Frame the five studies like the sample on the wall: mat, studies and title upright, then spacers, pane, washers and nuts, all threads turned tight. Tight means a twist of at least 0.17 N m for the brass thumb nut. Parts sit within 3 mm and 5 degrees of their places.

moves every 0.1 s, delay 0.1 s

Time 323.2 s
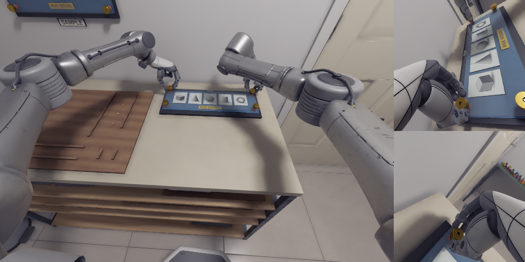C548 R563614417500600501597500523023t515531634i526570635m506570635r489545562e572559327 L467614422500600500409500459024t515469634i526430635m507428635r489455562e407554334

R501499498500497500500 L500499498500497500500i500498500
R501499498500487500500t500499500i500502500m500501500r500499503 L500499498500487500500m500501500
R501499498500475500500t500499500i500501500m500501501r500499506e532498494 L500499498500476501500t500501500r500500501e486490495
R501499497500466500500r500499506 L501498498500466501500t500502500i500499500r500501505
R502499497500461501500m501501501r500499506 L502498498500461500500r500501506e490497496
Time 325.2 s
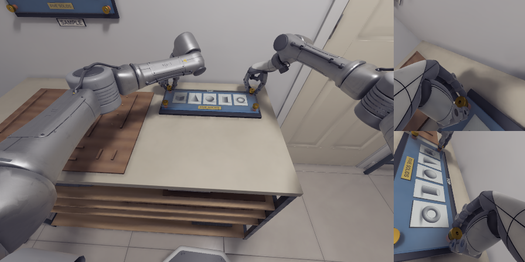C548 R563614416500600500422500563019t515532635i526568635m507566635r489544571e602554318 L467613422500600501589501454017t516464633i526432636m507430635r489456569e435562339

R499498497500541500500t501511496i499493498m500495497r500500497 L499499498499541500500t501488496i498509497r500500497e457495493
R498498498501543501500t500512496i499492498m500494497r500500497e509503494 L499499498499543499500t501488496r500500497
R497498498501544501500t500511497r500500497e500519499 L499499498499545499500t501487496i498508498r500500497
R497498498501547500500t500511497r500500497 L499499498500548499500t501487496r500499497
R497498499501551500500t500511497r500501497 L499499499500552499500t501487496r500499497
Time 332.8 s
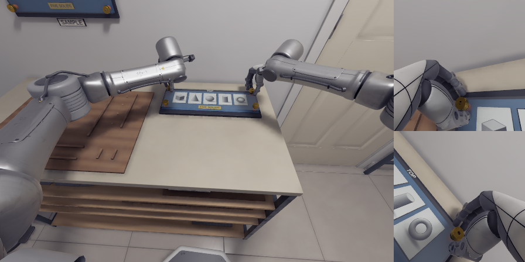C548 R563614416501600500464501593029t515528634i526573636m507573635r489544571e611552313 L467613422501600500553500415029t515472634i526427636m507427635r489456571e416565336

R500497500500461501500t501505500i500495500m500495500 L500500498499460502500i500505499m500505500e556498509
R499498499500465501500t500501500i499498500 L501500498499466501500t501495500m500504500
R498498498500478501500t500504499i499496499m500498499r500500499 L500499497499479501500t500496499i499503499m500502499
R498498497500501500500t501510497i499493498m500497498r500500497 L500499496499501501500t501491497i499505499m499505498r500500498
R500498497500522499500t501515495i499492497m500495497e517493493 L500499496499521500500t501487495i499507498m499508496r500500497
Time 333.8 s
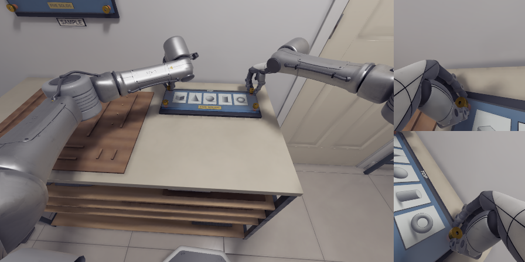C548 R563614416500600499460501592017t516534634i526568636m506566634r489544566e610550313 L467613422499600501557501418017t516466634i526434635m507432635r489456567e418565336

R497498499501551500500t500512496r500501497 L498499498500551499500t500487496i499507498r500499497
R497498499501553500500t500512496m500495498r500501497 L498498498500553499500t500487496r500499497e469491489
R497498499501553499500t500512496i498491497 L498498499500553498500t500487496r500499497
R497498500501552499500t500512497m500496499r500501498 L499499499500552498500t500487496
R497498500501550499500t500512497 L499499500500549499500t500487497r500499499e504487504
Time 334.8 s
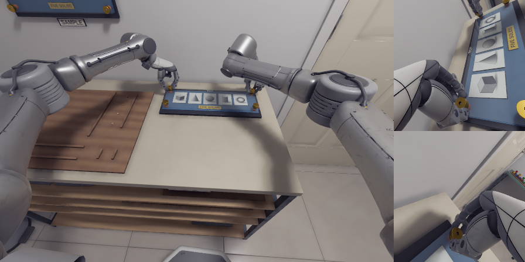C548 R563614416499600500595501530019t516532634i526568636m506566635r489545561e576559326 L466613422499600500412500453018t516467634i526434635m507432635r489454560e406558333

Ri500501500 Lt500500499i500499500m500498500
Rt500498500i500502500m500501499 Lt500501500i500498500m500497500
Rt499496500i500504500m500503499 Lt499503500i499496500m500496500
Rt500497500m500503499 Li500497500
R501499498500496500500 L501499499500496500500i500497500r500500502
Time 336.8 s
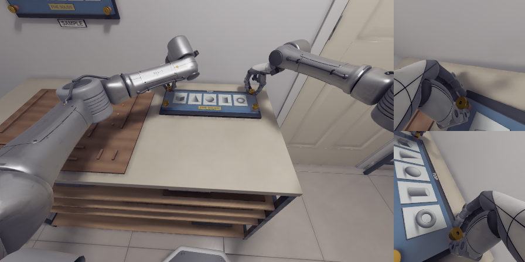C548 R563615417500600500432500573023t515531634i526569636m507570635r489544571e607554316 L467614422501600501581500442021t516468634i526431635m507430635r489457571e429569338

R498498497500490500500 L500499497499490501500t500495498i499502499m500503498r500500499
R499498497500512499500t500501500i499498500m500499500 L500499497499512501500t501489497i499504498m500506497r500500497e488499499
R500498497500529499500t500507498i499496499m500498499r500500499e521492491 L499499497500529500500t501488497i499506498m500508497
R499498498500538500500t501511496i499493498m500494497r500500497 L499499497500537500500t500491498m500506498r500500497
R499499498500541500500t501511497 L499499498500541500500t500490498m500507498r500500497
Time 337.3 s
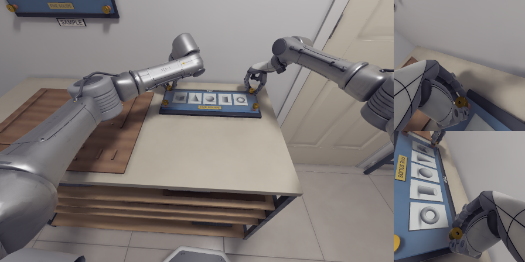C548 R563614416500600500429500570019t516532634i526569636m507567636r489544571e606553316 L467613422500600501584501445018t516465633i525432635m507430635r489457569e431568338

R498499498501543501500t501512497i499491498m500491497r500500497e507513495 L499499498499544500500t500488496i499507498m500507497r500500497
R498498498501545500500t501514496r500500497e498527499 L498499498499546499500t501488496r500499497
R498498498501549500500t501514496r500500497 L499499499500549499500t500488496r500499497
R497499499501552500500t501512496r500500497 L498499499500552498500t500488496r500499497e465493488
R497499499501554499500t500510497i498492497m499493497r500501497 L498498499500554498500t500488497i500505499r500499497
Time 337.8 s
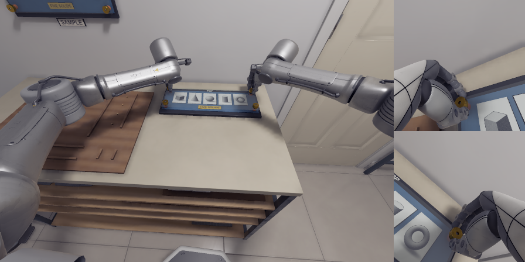C548 R563614416500600499502501600017t516534634i526568636m507566636r489544566e609557314 L467614422499600500517500402017t516465633i525433635m507431635r489456564e408567332

R498498499501555499500t500509498i498493498m499494498r500501497 L499499499500554498500t500487497
R498498499501553499500t500509498i499494498m500494497r500501497e446505523 L499499500500552499500t500488497r500499498e497483502
R498499499500550499500t500509497e440499522 L499498500500550499500t500487496r500499499
R498498500500543499500t500505499i499497499m500497499 L500498501500544499500t500494498i499503499m500503499
R498498500500535499500t500501500i499500500m499500500r500500502 L501498501500535498500t500501500i499500500m500500501r500501501
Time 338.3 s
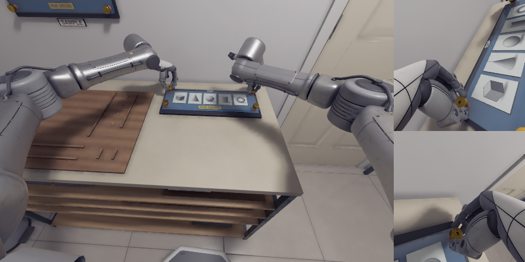C548 R563614416499600500583501556017t516533634i526567636m507566635r489545562e588560324 L466614422499600500430499429017t516465634i526433635m507431635r489454561e401559331

R499498499500524499500t500499500i500501500m499500500 L501498500500524498500i500499500m500499500r500501501
R499498498500512499500i500501500m500500499 L501498499500512499500m500498500
Rt500499500i500502500m500500499 Lt500500499i500499500
Rt500499500 Li500498500m500498500
Rt499495500i500506500m500504500 Lt500502500i500497500m500497500
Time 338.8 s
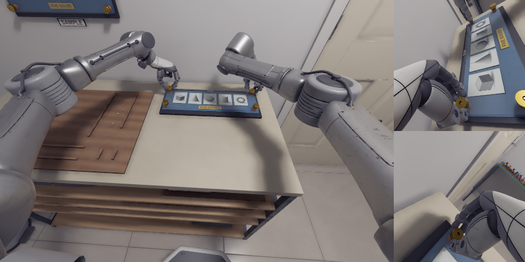C548 R563614416500600500597500522021t515532634i526569636m506569636r489545563e572560327 L466614422500600500409500460021t516468634i526432635m507430635r489455561e408560333

Rt499496500i500505500m500506500r500499504 Lt500502500m500498500
Rr500499505 Lt500502500
R501499498500497500500i500501500m501502500r500499506 L501499498500497500500t500502500i500499500r500501503
R501499498500488500500e515498498 L501499498500487500500i500498500m500499500r500501506
R501499498500477500500m500499500r500500503 L500499499500476501500r500501506
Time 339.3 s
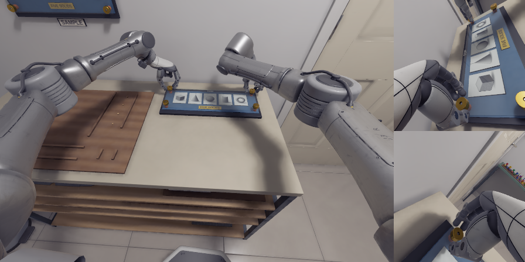C548 R562614417500600500597500524031t515528634i526574636m506575636r489544568e573560327 L467614422500600500409500458026t515470633i526429635m507427635r489455562e408560333

R502499498500466500500m500499500 L500499498500466501500t500501500r500501506
R502499498500458501500 L502499497500459500500e488510493
R502499497500452501500 L502499497501453500500r500500503e497522495
R502499498500448501500 L502499499501448500500t500501500
R502500498500446501500e541495480 L502499499501446500500t500501500
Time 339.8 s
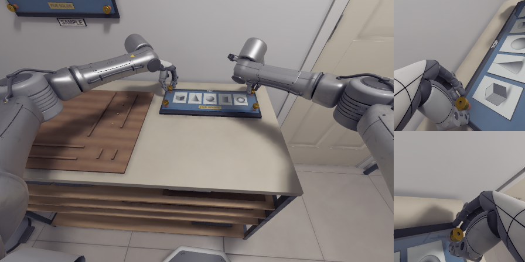C548 R562614416501600500563500577030t515527634i526574636m507574635r489544571e596558321 L466613422500600499453499412029t515472633i526427635m507427635r489457570e400563330

R502499499501446501500 L502500499501446501500t500501500
R502498499501449501500 L501500499500448501500t500500501
R501498499500452502500e509490495 L501499499500451501500
R501499500500455502500t500503500i500496500m500497500 L500500499500454502500i500502500m500502500
R502497501500457501500t501505500i500494500m500495500 L500499499500456502500t501496500i500504500m500504500
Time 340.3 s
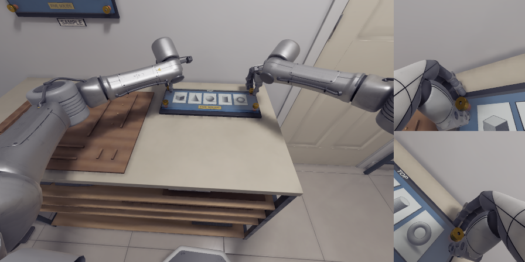C548 R562614416501600499474501597030t515527634i526574636m507574635r489544571e610554313 L467613422501600500544500410030t515472634i526427635m507426635r489456571e414569334

R501498500500458500500t501505500i500494500m500495500 L500500498499457501500t501495500
R499497499500462501500t501504500i500495500m500495500 L500500498499462501500t501495500i500504500m500504500e554496508
R499498499500469501500t501504500i500499500m500496500 L500500497499469501500t501496500i500504500m500505500
R499498498500488501500t500504499i499496499m500498499 L500499497499488501500t500499500i499500500m500501500
R499498497500510500500t501510497i499494498m500497498r500500497e506497498 L500499497499510501500t500493498i499502499m500503498r500500499
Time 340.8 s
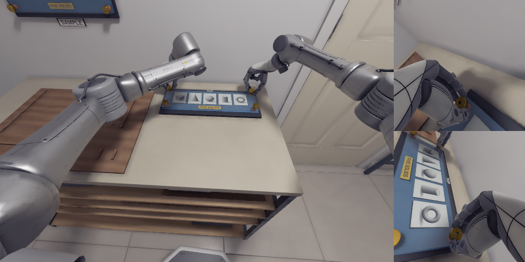C548 R563614417500600500417500556020t515532635i526569636m507567636r489544571e600555318 L467613422501600501592500461020t516467634i526432635m507430636r489456571e438568338

R500498497500527499500t501511496i499494498 L500499497500527501500t501488496i499505498m499506497r500500497
R499498498500537499500t501509497r500500497 L499499498500537500500t501487496i499507498m499508497e458501495
R498498498501542500500t500510497i499493498m499495498r500500497 L499498498499541499500t501487496i499508498m500509497r500500497
R497499498501543501500t501513496i498492497m499494497r500500497e508512494 L498499498499544499500t500488496m500508497r500500497
R498499498501544501500t501513496r500500497e499527499 L499499499500545499500t500488496r500500497
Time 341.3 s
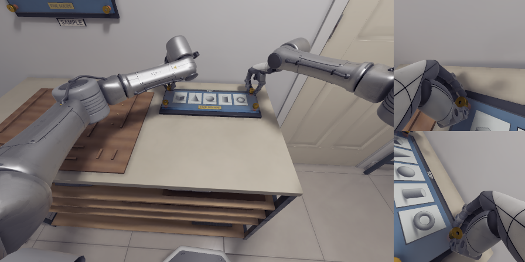C548 R563614416501600499452501588018t516534634i526568636m507567635r489544568e609550314 L467614422499600500565500424017t516465634i525432635m506431635r489456568e422569336

R498498499501548500500t501514496i498491497m500493497r500500497 L499499499500548499500t500487496r500499497
R498498499501553499500t501513496i499491498r500501497 L499498499500552499500t500487496r500499497e464492488
R498498499501555499500t500513496m500494498r500501497 L499498499500554498500t500487496i499506498r500499497
R498498500501555499500t500513496 L499498499500554498500t500487496r500499497
R498498500501552499500t500513496r500501498 L499498499500552498500t500487496e495483501
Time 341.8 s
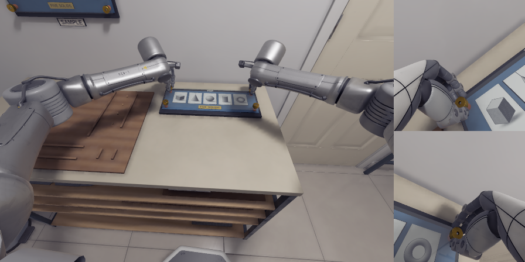C548 R563614416499600499538501592017t516534633i526567636m506567635r489545563e603558317 L467613422499600500479500402017t516465634i525433635m506432635r489455563e402565330

R499498499500550499500t500514496e441500522 L499498500500549499500t500487496r500499498
R499498499500545499500t500508498i499496499m500497499 L500498500500544499500t500493498i500503499m500504499r500499500
R499498500500537499500t500501500i500499500m500499500r500499501 L501498500500536499500t500499500i500501500m500501500r500500501
R499498499500525499500t500499500i500501500m500501500 L501498500499525499500t500501500i500499500m500499500r500501501
R499498498500512499500 L501498499499512499500
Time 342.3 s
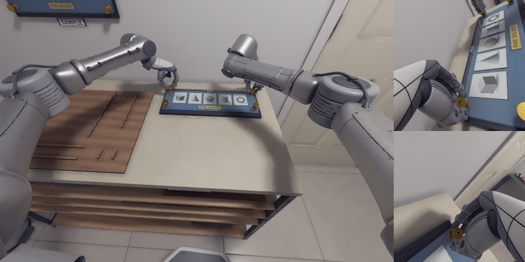C548 R563614417499600500594501533018t516533634i526567636m506567635r489545561e577560326 L466614422499600501414500450018t516467634i526433635m506432635r489454561e405560332

Rt500499500i500501500m500500499 Li500499500m500498500
R500498498501501499500t500499500i500501500m500500499 L501498498t500500499i500498500m500498500
Rt499496500i500504500m500503500 Lt500502500i500497500m500496500
Rt500497500m500503500 Lm500497500
Lt500502500
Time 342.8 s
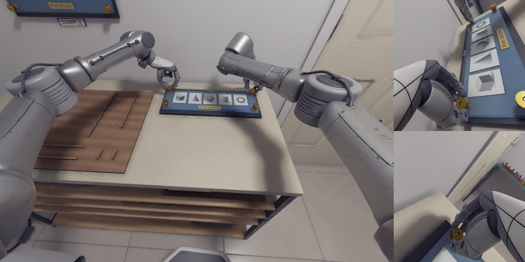C548 R562614417500600500597500523023t515531634i526570636m506571635r489544562e572560327 L466613422500600500409500459023t515469634i526430635m506429635r489455562e408560333

R501499498500499500500i500502500r500500502 L500499499500499500500i500499500r500501502
R501499498500490500500t500499500m500501500r500499506e511498499 L500499499500490500500i500498500r500501506
R501499498500479500500r500499506 L500499498500478501500t500501500m500499500r500501506
R502499497500467500500i499501499r500499506 L501498497500466501500r500501506
R502499497500458500500r500500504e550498486 L502499497500458500500t500501501r500500504e486511491
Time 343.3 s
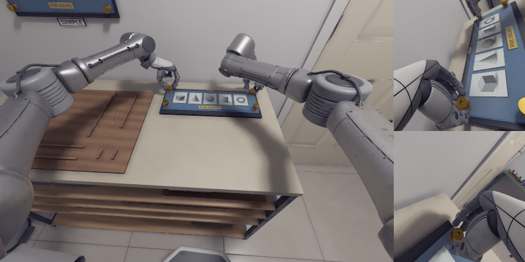C548 R562614416501600500593499537028t515529634i526573636m507573635r490543567e579559326 L466614422500600500416500445028t515471634i526427635m506427635r489456567e404560332

R502500498500452501500t500499500 L502499498501453500500r500500503e497523495
R502499499500448501500 L502500499501448500500
R502499498500446501500r500500501 L502499499501446500500i500499501
R502499498500445501500e533494483 L502499499501445501500
R502499499500448501500 L502499499500448501500
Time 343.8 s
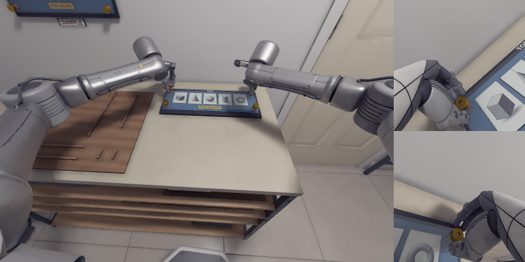C548 R563614416501600500531500595030t515528634i525574635m507573635r489543571e604557317 L466614422501600500488500401029t515472635i526427635m506426635r489456571e403567330

R502498499500451502500 L501499499500451501500
R501498499500454502500t500501500i500499500m500498500e500490501 L500499499500454501500t501496500i500504500m500501501
R501497500501457501500t501503500i500496500m500495500 L501499498499456502500t501494500i500507500m500504501
R501497501501458501500i500492500 L501499498499457502500t501494500e556496510
R500498500500462501500t500503500i500497500m500495500 L501499498499462502500t501496500i500505500m500506500
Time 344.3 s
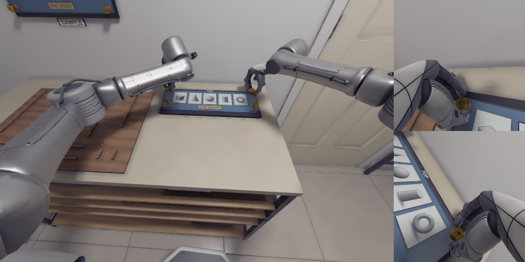C548 R563614416501600500446500584027t515529634i525573635m506571635r489543571e609552314 L467613422501600501569500428024t515469635i526429636m506427636r489456571e424571336

R499499499500468501500t500503500i500496500m500496500 L500499498499468501500t500498499i500503499m500502499
R499498498500485500500i500501500 L500499497499485501500t501493498i499504499m500504498r500500499
R498498497500508500500t500503500 L500500496500508501500t501487496i499505498m500506497r500500497
R499497497500527499500i500499500 L499499496500526500500t501488496
R499498497500537499500t500508498i499495499m500496498r500500497e521487489 L499499497500536500500t500492498m500505498r500500497e458503495
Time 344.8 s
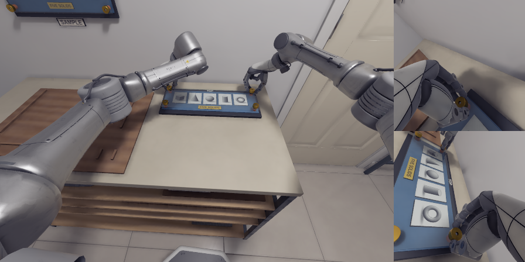C548 R563614416500600500420500560020t515531634i526570635m506566635r489543571e602555317 L467613422500600501591501458018t516465634i526433636m506430636r489456570e437570338

R499499498500541500500t501513496i499492498m500492496 L499499498499541500500t500491498i499507498m500506498r500500497
R498499498501542501500t501513496m500491496r500500497e508509495 L498499498499544499500t501488496i499508497m500507497r500500497
R498499498501544500500t501513496i499492498m500490496r500500497e500527497 L498499499499545499500t501487495r500499497
R498499498501548500500t501513496r500500497 L499499499500548499500t501487496r500499497
R498499499501552500500t500512496r500500497 L499499499500552499500t501486496i498506498r500499497e463492488
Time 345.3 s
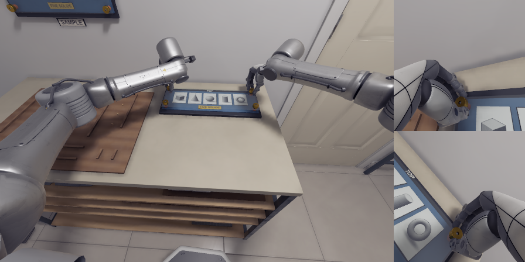C548 R563614416500600499480501598017t516534633i526568635m507567635r490543568e610555313 L467614422499600500538500408017t516465634i526434635m507431635r489456565e413570334

R497498499501554499500t500512497r500500497 L498498499500554499500t501485496r500499497
R497498499501554499500t500512497r500501497 L499498499500555498500t501485496
R497498500501553499500t500513497r500501497e447504523 L499498500500553498500t501486496i499507498r500499498e493484499
R498499500500550499500t501513496 L499498500500550498500t501486495r500499499
R498498499500545499500t500508498i499496499m499495498e439498520 L500498500500545499500t500491498i500504499m500504499
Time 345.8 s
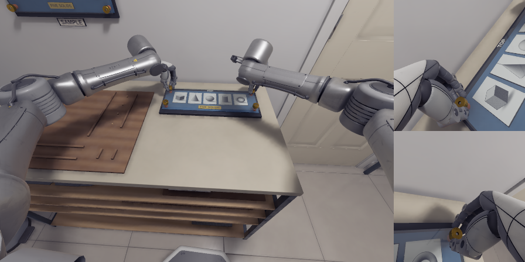C548 R563614416499600500569500572017t516533634i526567635m507566635r489544563e594560321 L467614422499600499446499416017t516465634i525433635m506431635r489454561e400563330

R498498499500537499500t500502500i500499500m500499500r500500501 L501498501500537499500t500499500i500501500m500501500r500500501
R498498499500527499500t500500499i500501500m500501500 L501498500500527498500t500501500i499499500m500499500r500501501
R499499499500514499500t500499500i500501500 L501498499500514499500i499499500
Ri500501500m500501500 Li499499500m500498500
Rt500499500i500501500m500500499 Lt500500499i500499500m500498500
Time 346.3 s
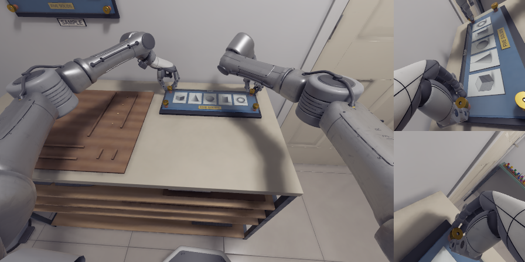C548 R563614416500600500597500523020t516532634i526569636m507569636r489544563e572560327 L466614422500600500409500459020t516468634i525432635m507431635r489455561e408561333

Rt499496500i500505500m500503500 L501498499t500503500i500496500m500496500
Rt499497500m500503499 Lm500497500
R500498498500499500500m500503499 L501498499500499500500t500503500m500499500
R501498498500490500500i500501500 L500499498500490500500r500501503
R501499498501479500500m500502500r500499504e530499495 L500499498500479500500t500502500i500499500m500500501r500501506e486497495
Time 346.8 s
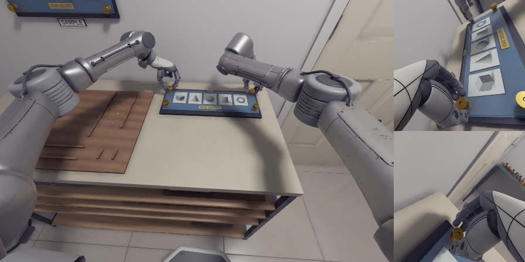C548 R562614416500600500597500523028t515529634i526574636m507572635r489544563e572560327 L467614422500600500409500458027t515470634i525428635m507427635r489455561e408561333

R502499497501467500500r500499505 L500499498500467500500m500499500r500502507
R502499497500458500500t500499500r500499506 L502498498501458500500m500499500r500501506e486511492
R502499498499452501500r500500504 L502499497501452500500i501499500r500500504
R501499499500448501500r500500503 L502499498501448500500
R502500499500446501500e541495481 L502500499501446501500
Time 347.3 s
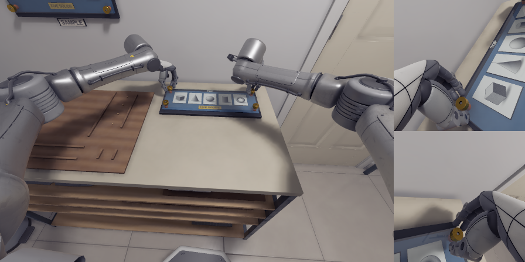C548 R562614416501600500565500576030t515528634i526574636m507574635r490543569e595558321 L466614422500600499451499413029t515472634i525427635m507426635r489457570e399563329

R502499498500445501500 L502500499500445501500r500500501
R502499498500447501500 L502499500500447501500
R502499499501451502500e511492495 L501499499500451501500
R502498500501455502500t500502500i500497500m500498500 L500499499500454501500t500498500i500502500m500502500
R502497500500457501500t501504500i500494500m500496500 L500499499500456502500t501496500i500504500m500504500
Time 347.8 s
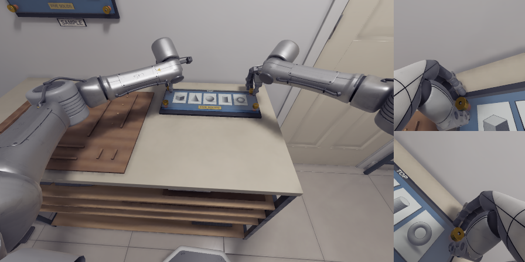C548 R562615416501600499475501597030t515528634i526574636m507574635r490543571e610554313 L467614422501600500543499410030t515472634i526426635m507426635r489456571e414569334

R501497500500458500500 L501500498499457502500i500504500m500504500
R499497500500462501500t501504500i500495500m500496500 L501500498499462501500t501496500i500504500m500504500
R499498499500468501500t500503500i500499499m500496500 L500500497499468501500i500504500m500504500
R499499498500485501500t500503500m500496500 L500499497499485501500t500497500i500504500m501500500
R499498498500508500500t500503499i499496499m500500499e503498498 L500499497499508501500t499500500i499500500m500501500
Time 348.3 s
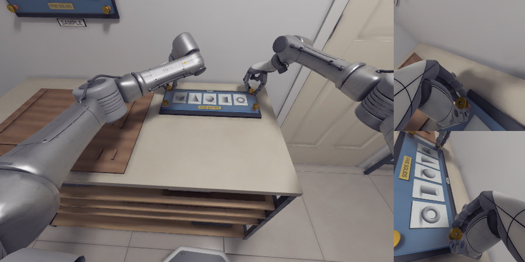C548 R563614416500600500418500557020t515532634i526568636m507569635r490543571e601555318 L467614422501600501592500460020t516468634i526432635m507430636r489456571e438569338

R500498498500526499500t501509498i499493499m500498499r500501498 L500499497500526501500t500494498i499502499m500504498r500500499e469502497
R499498498500536499500t501514496i498491498m499495498r500500497 L499500497500536500500t501489497i499505498m499507497r500500497
R499499497500541500500t501513496m499494498r500500497 L499499498500541499500t501486496i499508498m500508497
R498499497501543500500t501514496i498490498m500493498r500500497e510508493 L499499499500543499500t501488497r500500497
R498499498501544500500t501514496i499490497r500500497e500524498 L499499499500545499500t501488497i499508498m500508498r500500497e458496490
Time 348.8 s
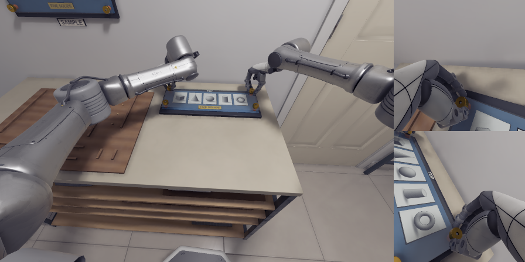C548 R563614416500600499450501587017t516534634i526567636m506567634r490544568e609551314 L467614422500600500566501425017t516465633i526432635m506431635r489456569e423570336

R498499499501548500500t501513496i499489497r500500497 L499499499499548499500t501487496r500500497
R498499499501552500500t500513496r500500497 L499499499499551499500t501486496r500500497
R497499499501554499500t500512496i498491497m499494497r500501497 L499499499500554499500t501486496r500499497
R498499499501555499500t500512497m499495498r500501497e455507522 L499499499500554498500t501486496i499506498m500506497r500499497
R498499499500553499500t500511497 L499499499500552498500t501487496r500499497e493481501
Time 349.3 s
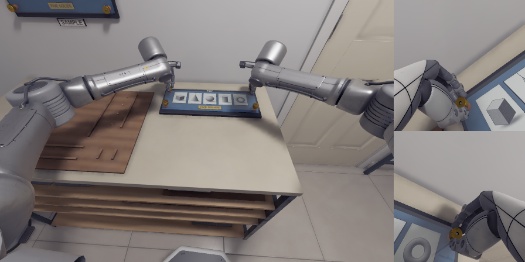C548 R563614416499600500536500593017t516534634i526567636m507567635r490544564e604559317 L467614422499600499482499402017t516465634i526433635m507432635r489456564e402566330

R498499499500550499500t500512497r500501498 L499499500500550498500t501487496r500499497
R498499499500545499500t500507498i499495499m500497499r500501499e439498520 L500499500500545499500t500492498i499504499m500504499r500500499
R499499500500537499500t500501500i500499500m500499500r500500501 L501498500500536499500t500499500i500501500m500501500r500500501
R499498499500526499500t500499500i500501500m500501500 L501498499500526499500t500501500i500499500m500499500r500501502
R499498498500513499500 L502499499499513499500m500499500
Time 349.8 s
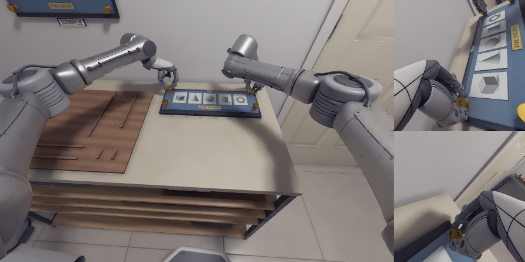C548 R563614417500600501594500534018t516533634i526567636m506567635r489545561e578559326 L466614422500600501414500449018t516467634i526433635m507432635r489455561e405560332

R499499498i500501500m500501500 L502499499499504500500i500499500m500498500r500500501
Rt500499500i500501500 L501498498t500500499i500499500
Rt499496500i500504500m500503499 Lt500502499i500496500m500496500
Rt499495500i500507499m500504499r500499504 Lt500503500i500496500
Rt499497500i499505499m501505499r500499506 Lm500497500
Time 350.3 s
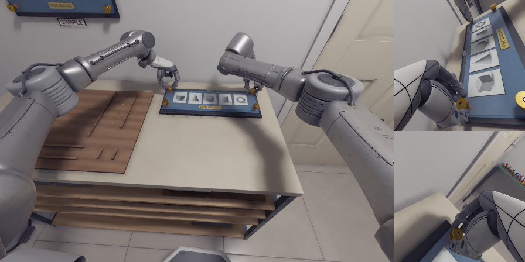C548 R562614417500600501597499523023t515531634i526570636m506570635r490545562e573559327 L466613422500600500409500459023t515469634i526431635m507429635r489455563e408560334

R501499498500493500500i499502500m501503501r500499506 L500499499500492500500i500498500r500501503
R501499498500481500500m501501501r500500505 L500499498500481500500i500498500r500501505
R502499497500469500500m500499501r500500503 L500499497500469501500r500501506
R502498497500460500500 L502499497500459500500r500500505e484505492
R502499498500453501500 L502499498501453500500r500500503e493515494
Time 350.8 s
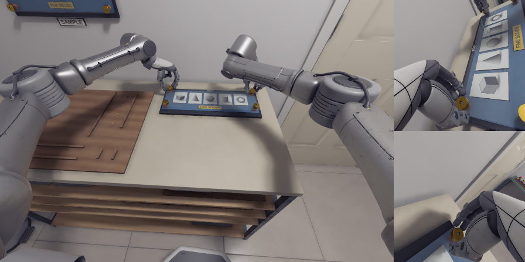C548 R563614416501600500588499547030t515528634i525574636m507574635r490544570e583559324 L466614422500600499422499437029t515472634i526427635m507427635r489456568e402560331

R501499499499448501500r500500501 L502499498501449500500
R501500499500446501500e542494481 L502499499501447500500
R501499499500446502500 L502500499501446501500
R502499498500448502500 L502499500500447501500
R502498499501451501500 L501499500500450501500
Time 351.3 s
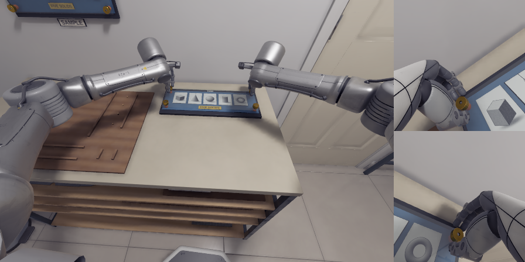C548 R562614416501600499515500599030t515528634i525574636m507574635r490544571e607557315 L467614422501600500504500400029t515472634i526426635m507426635r489456571e405567331

R502498500501454501500t500501500i500497500m500498500e502488500 L501499499500453502500t500499500i499501500m500502500e549503514
R501497500500456501500t501505500i500494500m500495500 L500499498500456502500t501496500i499504500m500505500
R501497500500458501500m500495500 L500498498500457502500
R499497500500461501500t501504500i500494500m500495500 L501499498499460501500t501496500i500504500m500505500
R499498499500466501500t501504500i500499500m500496500 L501500498499466501500t501497500i500504500m500504500
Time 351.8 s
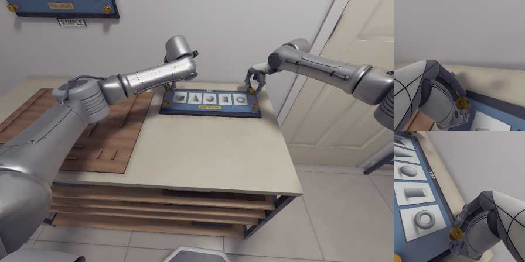C548 R563614417501600500436501577022t515531634i525570636m507569636r490544572e608553315 L467613422501600501578500437023t515469634i525429635m507430635r489456571e427569337

R499498498500481501500t500502499i500497499m500498499 L500499497499481501500t500497500i500504500m500501500
R499498497500504500500t501508498i499495498m500497498r500500498 L500499497499504501500t500497499i500501499m500503498
R499498498500523499500t501512497i499493498m500496498r500500497 L500499497499523501500t501491497i499503498m500506497r500500498e476501498
R499498498500535500500t501511497i499494498r500500497 L500499497500535500500t501489496i499505498m500508496r500500497
R499498497500540500500t501512497i499493498m500495498r500500497 L499499498500540499500t500492498i499504499m500506498r500500497
